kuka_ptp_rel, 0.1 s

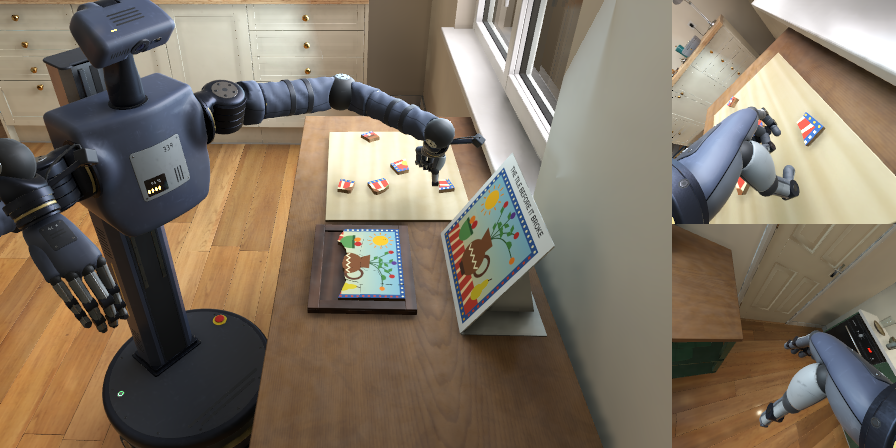R joints 108 78 -67 125 -91 95 -134, 420 -320 313, 0 0 -100, 100 0 0, 96, tips 15 -12 123, 21 106 124, 4 106 125, -13 107 122, -28 104 102. L joints 71 71 -74 76 56 -110 126, 449 622 64, 0 -1 -100, 59 -81 1, 31, tips 15 -15 108, 16 -79 108, 6 -43 74, -10 -41 65, -21 -39 59. Torso joints 593. Base. Camera 1071 -532 891, -51 60 -61, 77 64 -1

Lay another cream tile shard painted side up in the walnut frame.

L: PTP_REL {A1 0.11, A2 -2.27, A3 0.21, A4 -6.74, A5 -0.59, A6 0.96, A7 -0.80}
L: GRIP(31.0)
